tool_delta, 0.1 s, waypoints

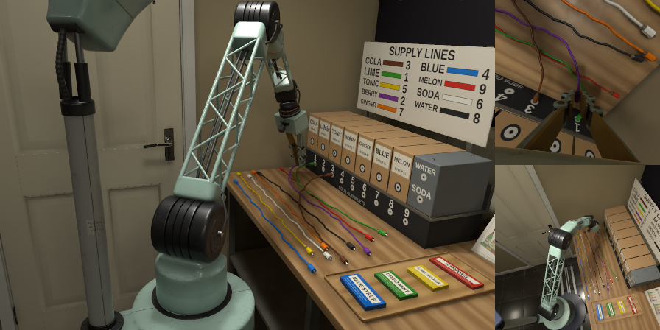R 249 539 1706, 26 94 22, -65 0 76, 15. Base. Camera 638, 1 32 95, 100 -2 0

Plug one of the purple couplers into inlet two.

R491481502513499532485 B500500500
